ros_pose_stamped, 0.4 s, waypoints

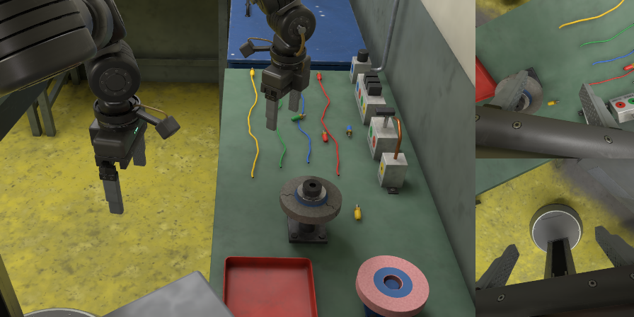R 380 -71 253, 0 0 -100, 0 -100 0, 110. L 609 233 212, 0 0 -100, 45 89 0, 75. Camera 657 -711 842, -12 77 -62, 99 16 1
right_pose: {position: {x: 0.3803, y: -0.0710, z: 0.2530}, orientation: {x: 1.000, y: 0.000, z: 0.000, w: 0.001}}
right_gripper: {position: 0.1100}
left_pose: {position: {x: 0.6087, y: 0.2331, z: 0.2117}, orientation: {x: -0.232, y: -0.973, z: 0.000, w: 0.002}}
left_gripper: {position: 0.0750}

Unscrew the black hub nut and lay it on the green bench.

right_pose: {position: {x: 0.3803, y: -0.0713, z: 0.2531}, orientation: {x: 1.000, y: 0.000, z: 0.000, w: 0.000}}
left_pose: {position: {x: 0.6843, y: 0.1239, z: 0.1766}, orientation: {x: -0.433, y: -0.901, z: -0.002, w: 0.001}}
